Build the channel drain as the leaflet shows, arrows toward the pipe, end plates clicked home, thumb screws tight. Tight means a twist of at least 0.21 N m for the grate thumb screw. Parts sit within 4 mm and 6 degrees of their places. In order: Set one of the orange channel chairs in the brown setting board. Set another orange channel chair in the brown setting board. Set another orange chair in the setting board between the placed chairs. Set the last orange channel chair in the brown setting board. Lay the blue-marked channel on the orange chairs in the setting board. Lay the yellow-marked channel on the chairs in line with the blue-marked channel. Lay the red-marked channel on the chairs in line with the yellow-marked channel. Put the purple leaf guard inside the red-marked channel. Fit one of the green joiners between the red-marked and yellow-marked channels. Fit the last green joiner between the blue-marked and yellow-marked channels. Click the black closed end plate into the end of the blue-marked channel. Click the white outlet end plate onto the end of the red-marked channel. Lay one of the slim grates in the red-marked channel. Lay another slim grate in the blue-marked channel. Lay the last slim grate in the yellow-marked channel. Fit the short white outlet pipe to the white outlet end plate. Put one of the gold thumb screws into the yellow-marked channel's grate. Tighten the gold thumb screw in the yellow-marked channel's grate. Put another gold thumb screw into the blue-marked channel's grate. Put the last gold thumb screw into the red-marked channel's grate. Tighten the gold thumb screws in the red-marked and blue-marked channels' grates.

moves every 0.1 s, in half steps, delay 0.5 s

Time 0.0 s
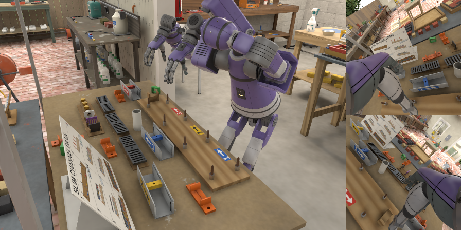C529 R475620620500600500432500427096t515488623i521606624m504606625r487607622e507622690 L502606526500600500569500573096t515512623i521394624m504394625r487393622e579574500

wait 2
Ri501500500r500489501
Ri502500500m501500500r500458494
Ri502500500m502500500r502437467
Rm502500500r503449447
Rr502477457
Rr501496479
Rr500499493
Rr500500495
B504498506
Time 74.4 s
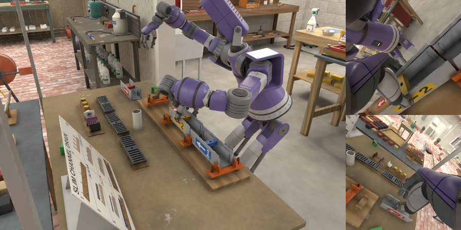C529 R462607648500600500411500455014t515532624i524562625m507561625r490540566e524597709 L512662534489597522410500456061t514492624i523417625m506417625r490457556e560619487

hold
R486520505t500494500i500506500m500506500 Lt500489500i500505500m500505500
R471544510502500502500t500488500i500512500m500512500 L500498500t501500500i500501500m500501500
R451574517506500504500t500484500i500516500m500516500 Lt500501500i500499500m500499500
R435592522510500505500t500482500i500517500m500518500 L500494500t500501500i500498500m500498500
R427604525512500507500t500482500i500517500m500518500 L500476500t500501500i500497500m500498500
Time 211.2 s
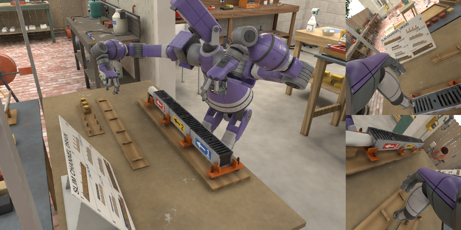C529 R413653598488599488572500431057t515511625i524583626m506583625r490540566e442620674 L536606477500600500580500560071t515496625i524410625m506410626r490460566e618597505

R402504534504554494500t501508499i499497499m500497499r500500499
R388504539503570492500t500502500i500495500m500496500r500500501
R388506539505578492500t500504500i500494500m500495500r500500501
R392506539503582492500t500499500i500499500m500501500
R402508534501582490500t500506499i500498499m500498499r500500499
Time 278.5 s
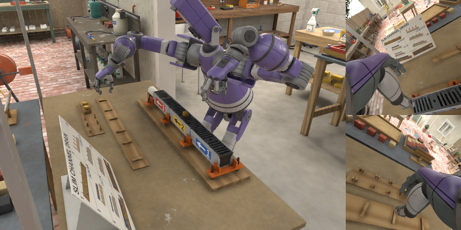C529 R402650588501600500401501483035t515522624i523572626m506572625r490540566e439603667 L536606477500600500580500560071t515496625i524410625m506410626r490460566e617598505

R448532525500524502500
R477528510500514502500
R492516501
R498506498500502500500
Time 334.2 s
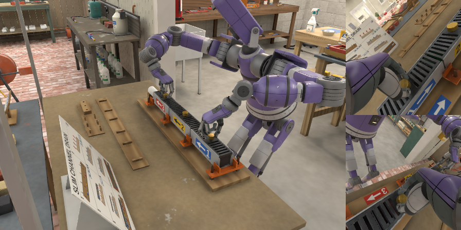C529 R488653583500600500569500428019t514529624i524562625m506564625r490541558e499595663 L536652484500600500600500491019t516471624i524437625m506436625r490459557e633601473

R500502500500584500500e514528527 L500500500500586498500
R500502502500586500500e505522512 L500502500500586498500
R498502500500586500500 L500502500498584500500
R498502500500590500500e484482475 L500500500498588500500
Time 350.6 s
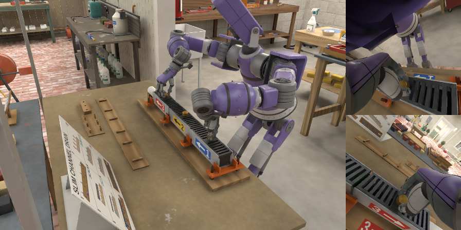C529 R487653583499600500412499452017t509529624i524559625m505561625r490543556e502601671 L537653484501600501462501408016t515471624i522442624m512437625r490457555e593604476

R498500500500548500500t516537483i495480491m498480490 L492500503500552500500i498510497m497523489
R502498500t517538482m495482491 L494500506500518500500t496468485i498508497m500525487
Rt519539482i498481492 L496500506
R500500502502502500500
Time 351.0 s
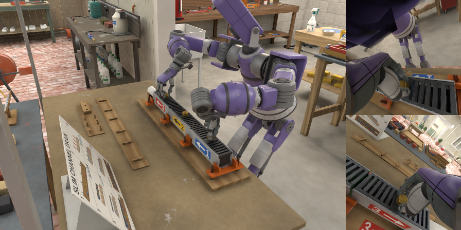C529 R488653583500600500405500469016t508529623i525559624m507562625r490543556e500600666 L537653483500600500444500417014t516469623i523444623m508436626r490457555e590603477

hold
Rt519539482i498479491m497481491 Lt493468484i498509496
R500500500500506498500 L494500504500514502500
R500500500500520498500t520539481m497481490 L494500504500546502500e481480513
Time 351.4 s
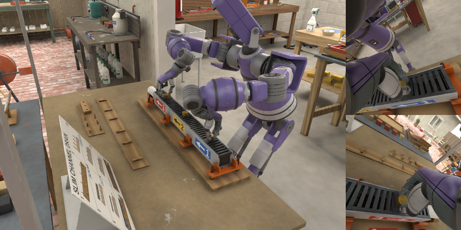C529 R487653583499600500401499489017t506529623i521561625m508562625r490543556e497599660 L537653483501600500426501432012t518468623i523445623m505436626r490457555e586600480

R502500498500528500500i495478490 L496500504500562500500
R502500496500518500500e493494478 L494500506500540500500t491469485e483480513
L496502506500514500500i499506498
Rt522539481m494481490
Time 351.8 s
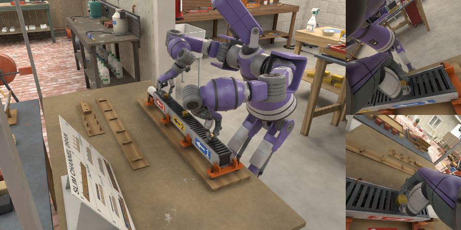C529 R487653583499600500400499491017t509529624i525560625m509561625r490543556e497599659 L537653483500600500424500435012t518468623i523444623m506436626r490457555e585600480

hold
Lt490471486i499503499m498525487
L495502510500500500500t495484494i500501500m499515494
Ri494477489m499483491 L495502510502496500500t499498500i500499500m499502500
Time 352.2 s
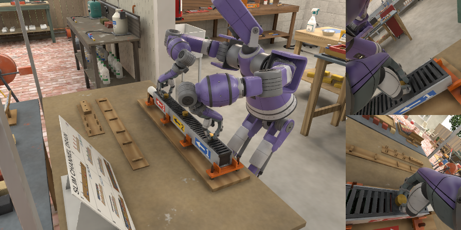C529 R487653583499600501400499504016t508529623i526559625m511561625r490543556e496598656 L537653482500600500409500458008t519465622i522447622m506437625r490457555e583596482

L497502508502486502500t500501500m499499500
L497502508500474502500t499501500i500498500m500499500
R502500496i497477490 L497502508500454500500t499501499i500498500m500499499
L496502506502422500500t499502499i500498500m499499499e525504486
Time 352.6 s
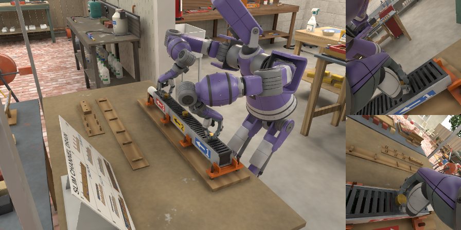C529 R487653583499600501400499503015t508529623i526560625m506559624r490543556e496598655 L537653483501600499409500458008t518465622i522448622m508436625r490457555e582596482

L496502506502400502500t497507500i500489501m499495499r500501503
L496500506500394502500t496508501i500487502m499495499r500501505
L496500504500392500500t496507502i500487502m500497500r500501506e580500473
L500498498502392500500t498503501m500501500r500501505
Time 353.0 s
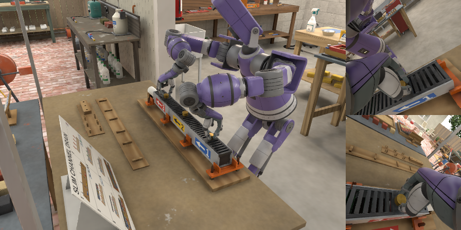C529 R487653584499600501400499504016t509529624i522561625m508559624r490543556e496598656 L537653483500600499420500440014t520468623i523446622m507433626r490457555e584597481

L502500498502390500500i500498500r500501505e605496479
L502500498502392502500t500499500i500502500r500501504
L500500500500390502500r500501503
L500500500500394502500e592494500
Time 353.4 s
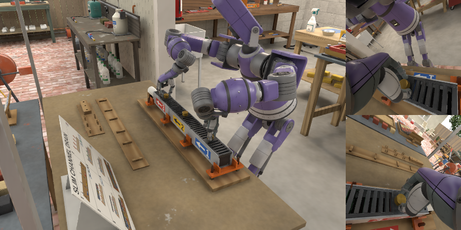C529 R487653584499600501400499503016t510529624i521561625m508559624r490543556e496597656 L536653484500600499482499402031t516476624i523431625m506428625r490458560e598597475

L500500500502396502500
L502498500502408502500
L502500500502416502500e540512503
L500500500500416500500e526520500
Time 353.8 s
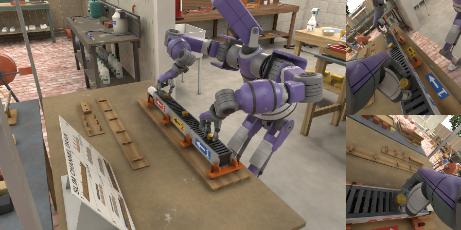C529 R487653584499600501400499503016t510529624i521561625m508559624r490543556e496598656 L536653484501600499559499419031t515477624i524430625m506430625r490459565e619597472

L500500498500418500500e508524497
L500500496500416500500e490518497
L500500496500408500500
L498500498500410502500
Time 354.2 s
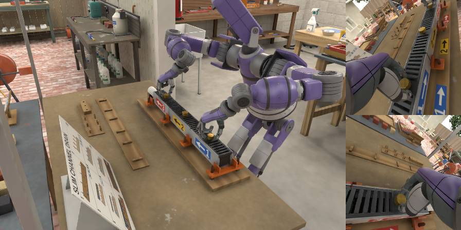C529 R487653584499600501400499503016t510529624i521561625m508559624r490543556e496598656 L536653484500600500597500478031t515476624i524430625m506430625r490460566e632597473

L498498496498442502500
hold
L502500498500496500500
hold
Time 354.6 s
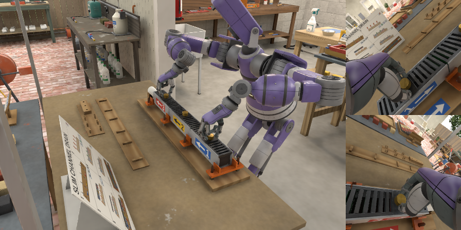C529 R487653584499600501400499503016t510529624i521561625m508559624r490543556e496598656 L536653484501600500592499540031t515476624i524430625m506430625r490460566e631600473

hold
Lt500498500i500503500m500502500
L500502498t500496500i500505500m500505500
Li500505500
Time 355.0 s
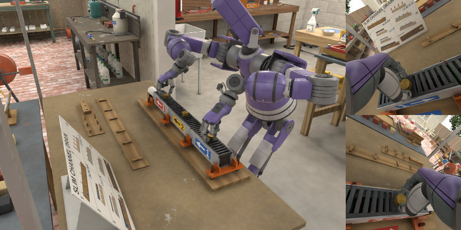C529 R487653584499600501400499503016t510529624i521561625m508559624r490543556e496598656 L536653484500600500578500562031t515476624i524430625m506430625r490460566e626598472

Lt499497500i500505500m500505500
Lt499501500i500505500m500505500
Li500500499m500505500
Lt500499500i500502500m501500500
Lt501484496i499509497m500506497r500500499
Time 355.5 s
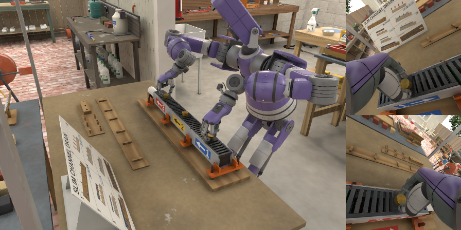C529 R487653584499600501400499503016t510529624i521561625m508559624r490543556e496598656 L536653484500600500578500562024t516474624i524434625m506434625r490460566e626598472

Lt503472491i498515496m500511494r500500497
Lt503472490i498515495m499513494
Lt503472490i497516495m499513494r500500497
Li497516494m499514494r500500497
Lt503471489i497517494
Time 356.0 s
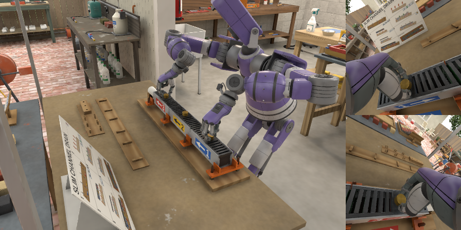C529 R487653584499600501400499503016t510529624i521561625m508559624r490543556e496598656 L536653484500600500578500562022t515474624i524436626m506437626r490460566e626598472

Lr500500497
Lt503469488
L500500500500508500500t504468487i496518493m499515493r500499497
L500500500500542498500t504465485i496520492m499516492
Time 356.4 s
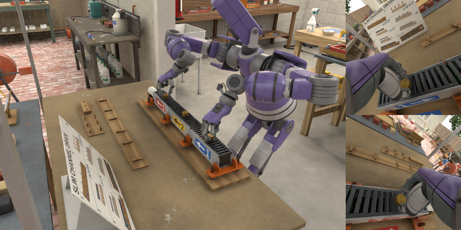C529 R487653584499600501400499503016t510529624i521561625m508559624r490543556e496598656 L536653484500600500578500562018t515471624i524437626m506438625r490460563e626598472

L500502500502576498500t505462482i496522491m500518491r500499498
L500500500502568502500m501517491r500499498
L500500500500536502500t500463483m500516492
Lt496463483m499515492r500499499
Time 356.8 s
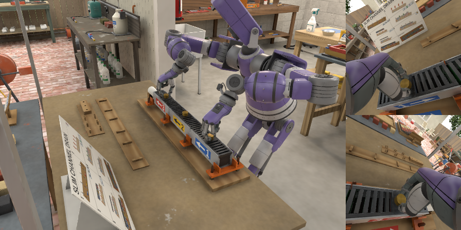C529 R487653584499600501400499503016t510529624i521561625m508559624r490543556e496598656 L536653484500600500580500560018t515471624i524437626m506439625r490459559e627599472

hold
Lt494463483
hold
L500500506500508500500
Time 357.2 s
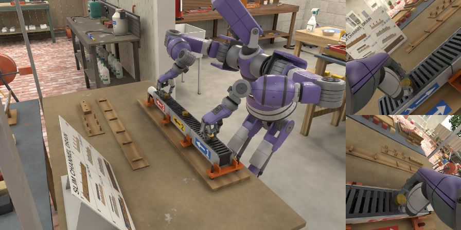C529 R487653584499600501400499503016t510529624i521561625m508559624r490543556e496598656 L536653483500600500597500524017t522471624i523436626m507441625r490458556e633602473

L500500506500516500500t493463482m499514492
hold
L500500504502506500500t492463482
hold
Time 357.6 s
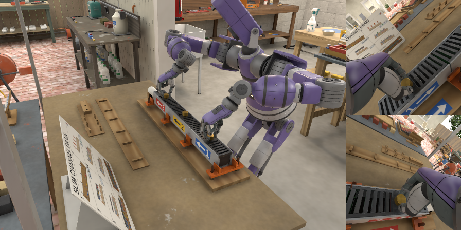C529 R487653584499600501400499503016t510529624i521561625m508559624r490543556e496598656 L536653483500600500597500523017t522471624i523436626m507441625r490457556e633602473

Lt490463483
Rt516535485i499480491m497485492 Lt492468486i498520492m499512493
Rt508515496i500491497m498494497 Lt495486496i499509498m499505498
R502498494t500499500i499500500m501500500 L500498504t501500500i499500500m501500500
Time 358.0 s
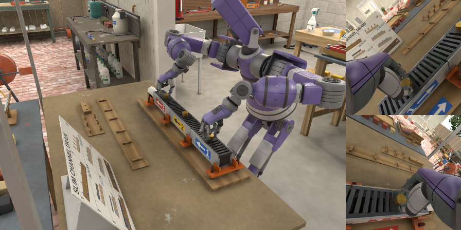C529 R487653584499600501400499503016t510529624i521561625m508559624r490543556e496598656 L536653483500600500599500517017t522471624i523436626m507441625r490457556e633602473

R502496494i499501500m501502500 Lt501501500i499499500m501499500
R502494496t501498500i499501500m501502500 L500496504t501501500i500498500m501498500
R502476496t502498500i499502500m501502500 L500480504t500501499m500498499e498484502
R500454498498498500500t502496500i499504500m501504500 L502460502t500503499i500496499m500496499e500482502
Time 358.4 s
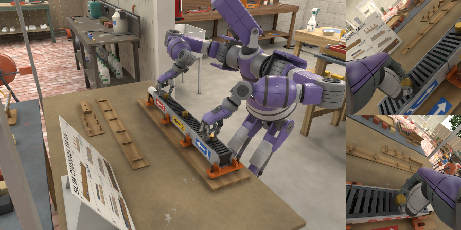C529 R487653584499600501400499504016t510529624i523562625m506559624r490543556e496598656 L536653483500600500599500517017t521471624i524436626m506441625r490457556e633602473

R489432513500480500500t503492500i500509500m500510500r500498505 L509434491500494500500t497507500i500493499m500489499r500502505e508484503
R474416530500458498500t504495500i502507500m500509500r500497506 L521412477500488500500t495505501i500494500m500490501r500503506e516486505
R459406545500442498500m499506500r500498507 L530398466500482500500t495503501i500497500m499494501r500502508e520486507
R445400556500434500500t503501501r500500505 L537396458500480500500t496500500e522490507
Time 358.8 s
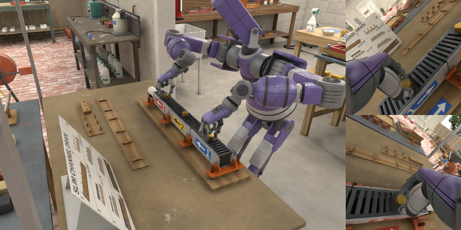C529 R487651583499600500400499504023t509526624i522564626m508563625r490543556e496597655 L536651484500600501599500516023t522474624i523434626m507437626r490457556e633601473

R442400562500436500500i501500500m498500501r500500504 L541398453498482500500r500500504e512500503
R440398562500440500500m499500500 L543398451498484500500
R447412553500454502500 L537414458500486498500
R455424545500468502500 L530426464500490498500
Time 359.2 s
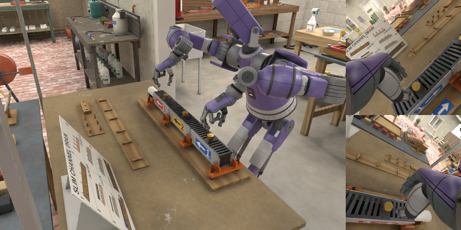C529 R482634588500600500403500478037t513520624i523572626m508572625r490540562e503594669 L539633480500600500597500524037t517479624i524427626m507427625r490460562e637598474

R474456528502482502500 L517458479
R491484509 L505484492
hold
R500500500
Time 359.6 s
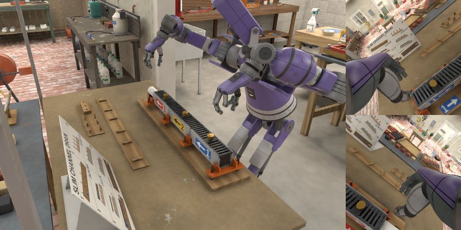C529 R470613601500600499420500440036t515521625i524572626m506572625r490540566e510596681 L548612470499600500594501535036t515479624i523428625m506428626r490460566e639596475

hold
hold
hold
L498502502
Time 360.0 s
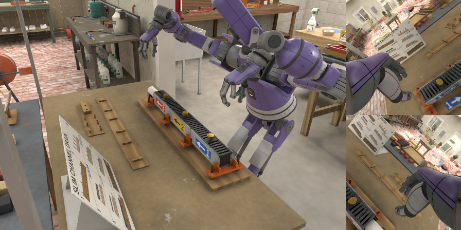C529 R466607604500600500425500433036t515521625i524572626m507572625r490540566e510595680 L551607467500600500593500537036t515479624i523428625m506428626r490460566e638595475

hold
hold
hold
hold
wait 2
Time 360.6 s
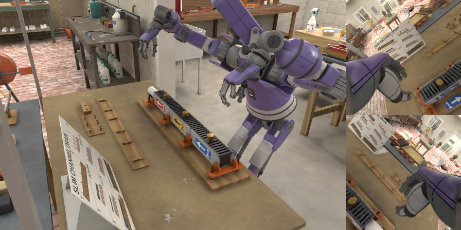C529 R466607604499600500425500433036t515521625i524572626m507572625r490540566e510595680 L550607468500600500593500537036t515479624i523428625m506428626r490460566e638595475

hold
hold
hold
hold
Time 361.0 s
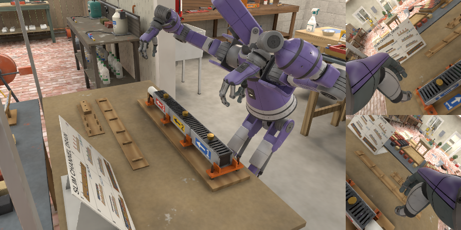C529 R466607604499600500425500433036t515521625i524572626m507572625r490540566e510595680 L550607468500600500593500537036t515479624i523428625m506428626r490460566e638595475

hold
hold
hold
hold
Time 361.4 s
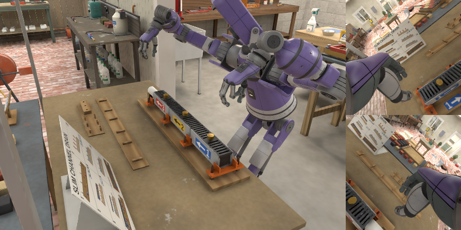C529 R466607604499600500425500433036t515521625i524572626m507572625r490540566e510595680 L550607468500600500593500537036t515479624i523428625m506428626r490460566e638595475

done
